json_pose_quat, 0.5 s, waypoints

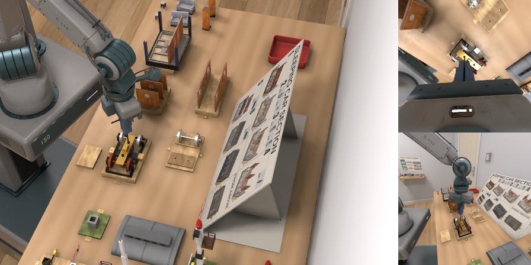R 440 -16 106, 0 0 -100, 90 -44 0, 2. Camera 1103 -671 1190, -36 52 -77, 83 55 -1
{"arm": {"position": [0.440, -0.016, 0.106], "rotation": [0.001, -0.848, -0.530, 0.002], "gripper": 0.002}}

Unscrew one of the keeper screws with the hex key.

{"arm": {"position": [0.438, -0.015, 0.106], "gripper": 0.000}}
